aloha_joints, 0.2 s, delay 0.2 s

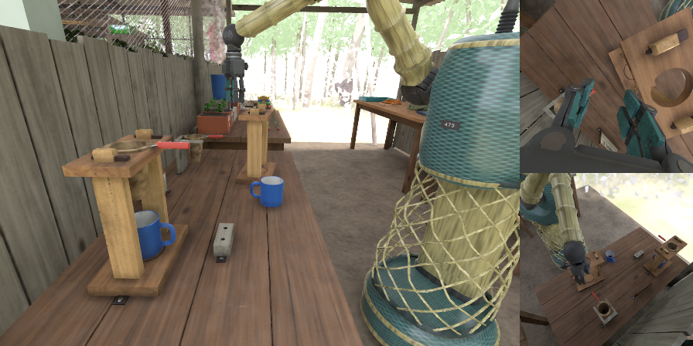R joints 134 -2 -43 82 34 -66 -60, 784 -547 1085, 0 0 -100, -22 98 0, 49. Torso joints 598. Base. Camera 1170 537 1187, -40 -84 -36, -91 42 2
[2.330, -0.036, -0.756, 1.429, 0.596, -1.153, -1.046, 0.44, 0.598, 0.000, 0.000, 0.000]

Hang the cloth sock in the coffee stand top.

[2.204, -0.017, -0.791, 1.317, 0.681, -1.166, -0.741, 0.41, 0.598, 0.000, 0.000, 0.000]
